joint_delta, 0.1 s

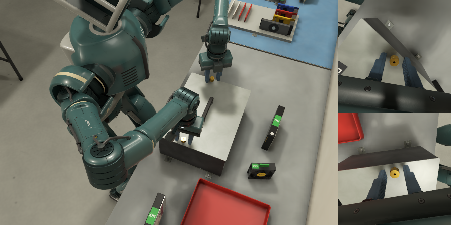R joints 117 41 -113 125 -75 75 -16, 351 -135 148, 0 1 -100, -100 -8 0, 34. L joints 117 46 -113 126 -77 77 18, 355 160 148, 1 0 -100, 84 54 1, 34. Torso joints 368. Base. Camera 514 -627 1017, -23 54 -81, 92 39 -1

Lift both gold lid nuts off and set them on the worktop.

R522493476501508482791500 L484503518500495515209500 B500500500
